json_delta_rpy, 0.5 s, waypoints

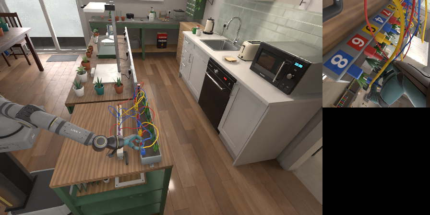R 762 -243 925, 82 -47 -33, 51 86 3, 2, tips 14 27 90, 16 46 91, 6 37 53. Base. Camera 696 -751 1595, 21 75 -63, 97 -22 6

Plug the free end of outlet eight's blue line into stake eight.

{"arm": {"position": {"x": -0.5, "y": -0.5, "z": -16.0}, "rotation": {"roll": 0.3, "pitch": 0.3, "yaw": 0.0}, "grip": 0.01, "thumb": {"thumb_x": 2.4, "thumb_y": 14.4, "thumb_z": -7.6}, "index": {"index_x": 2.8, "index_y": -14.0, "index_z": -9.0}, "middle": {"middle_x": 0.0, "middle_y": -0.5, "middle_z": 0.7}}, "base": {"forward": 0.0, "left": 0.2, "turn_left": 0.0}}
